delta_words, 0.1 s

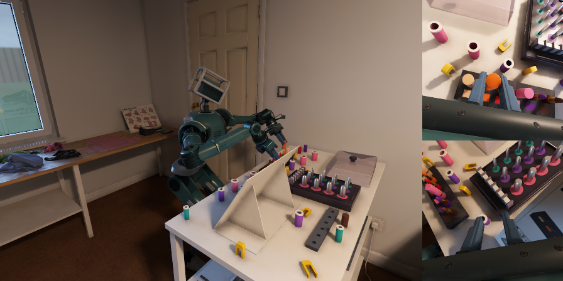R 299 420 1057, 59 77 24, 37 1 -93, 33. L 439 451 1372, 49 77 -41, -64 0 -77, 23. Base. Camera 603, -1 30 96, 100 3 0

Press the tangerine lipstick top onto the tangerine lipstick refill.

R near 1 tipaway 0 L down 2 close 10
